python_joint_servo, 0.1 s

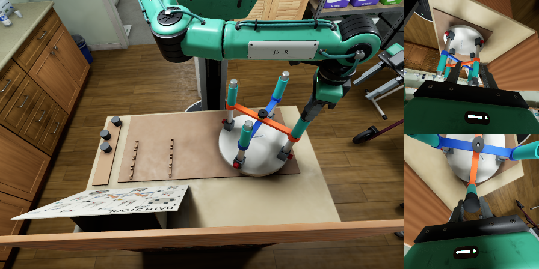R joints 83 -12 -82 62 79 -94 7, 583 205 322, 1 0 -100, -92 40 -1, 37. L joints 75 81 -84 102 124 -65 -73, 516 398 316, 8 -64 -76, 99 13 0, 50. Torso joints 773. Base. Camera 916 -107 766, -54 0 -84, 8 100 -5
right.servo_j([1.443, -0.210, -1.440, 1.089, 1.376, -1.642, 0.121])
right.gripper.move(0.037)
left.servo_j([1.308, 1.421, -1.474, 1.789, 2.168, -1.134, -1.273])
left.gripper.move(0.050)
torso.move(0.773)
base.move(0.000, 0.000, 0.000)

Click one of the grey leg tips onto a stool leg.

right.servo_j([1.420, -0.214, -1.453, 1.072, 1.363, -1.626, 0.111])
right.gripper.move(0.000)
left.servo_j([1.308, 1.417, -1.474, 1.782, 2.169, -1.137, -1.275])
